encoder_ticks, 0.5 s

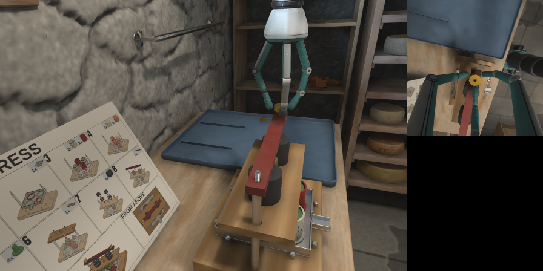R joints 102 25 -92 120 100 -87 -64, 454 21 235, 0 0 -100, -93 36 0, 39, tips 0 -26 200, 22 13 200, -23 14 200. Torso joints 383. Base. Camera 428 622 453, 31 -85 -43, -95 -31 -6
3212,2338,998,3417,3185,1056,1317,39,0,-26,200,22,13,200,-23,14,200,383,0,0,2048

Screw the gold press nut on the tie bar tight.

3179,2339,1032,3420,3167,1023,528,38,0,-24,200,21,12,200,-22,13,200,382,0,0,2048
